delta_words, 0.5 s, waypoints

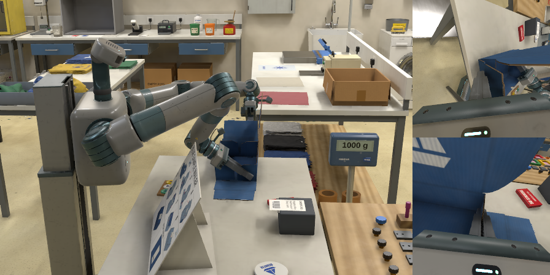R 156 789 1820, 81 57 -8, -11 2 -99, 3. L 180 743 2110, -8 75 -66, -9 -67 -74, 0. Base. Camera 1617, -1 33 95, 100 2 0

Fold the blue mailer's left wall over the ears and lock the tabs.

R down 1 near 1 tipnear 1 close 3 L right 2 up 1 away 9 tipnear 2 ccw 2 tipright 2 open 40 B500500500
